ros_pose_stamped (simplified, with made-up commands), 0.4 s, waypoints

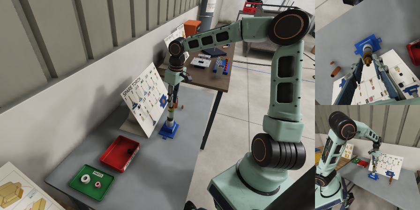R 490 83 216, 0 0 -100, -41 91 0, 29. Base. Camera -54 491 721, 68 -40 -62, -49 -87 3
pose: {position: {x: 0.4899, y: 0.0826, z: 0.2157}, orientation: {x: -0.208, y: 0.978, z: 0.000, w: 0.002}}
gripper: {position: 0.0290}
base: {forward: 0.0000, left: 0.0000, turn_left: 0.000}

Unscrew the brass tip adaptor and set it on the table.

pose: {position: {x: 0.4901, y: 0.0835, z: 0.2151}, orientation: {x: 0.087, y: 0.996, z: 0.000, w: 0.001}}
gripper: {position: 0.0281}
base: {forward: 0.0001, left: 0.0001, turn_left: 0.000}
